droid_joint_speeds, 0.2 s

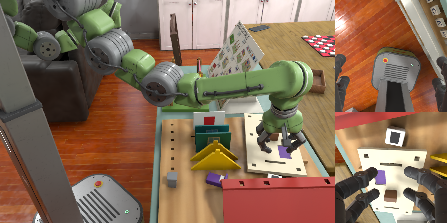R joints 68 30 23 56 149 132 -58, 354 -689 147, 29 5 -96, -57 81 -13, 38, tips 19 -27 146, 18 27 147, -18 27 147, -18 -27 146. L joints -13 -37 74 75 120 148 -127, 401 123 128, 0 0 -100, 17 -98 0, 126, tips 18 74 147, 18 -74 147, -18 -74 147, -18 74 147. Torso joints 704. Base. Camera -265 -899 679, 56 60 -57, 71 -70 -4

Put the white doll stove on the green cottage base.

[0.15, 0.23, -0.42, -0.26, 0.39, -0.64, 0.13, 0.70, 0.000, 0.000, 0.000, 0.000, 0.000, 0.000, 0.000, 0.000, 0.000, 0.000, 0.000, 0.000, 0.01, 0.01, 0.00, -0.01, 0.01, 0.00, 0.00, 0.00, 0.000, 0.000, 0.000, 0.000, 0.000, 0.000, 0.000, 0.000, 0.000, 0.000, 0.000, 0.000, 0.000, 0.000, 0.000, 0.00]
